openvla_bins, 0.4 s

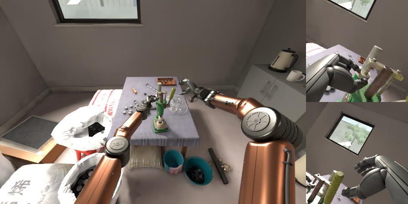R 171 -83 787, -54 17 82, -10 -98 14, 50, tips 12 8 105, 18 71 105, 3 71 105, -10 72 102. L 24 -30 937, 79 -16 59, 58 50 -64, 7, tips 13 -25 104, 15 -52 105, 5 -37 55, -8 -34 49. Camera 881, 0 -79 -62

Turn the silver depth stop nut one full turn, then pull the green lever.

128 128 128 128 128 128 160 128 128 128 128 128 128 128 128 128 128 128 128 128 128 128 128 130 129 54 127 142 130 127 114 130 128 128 129 128 128 130
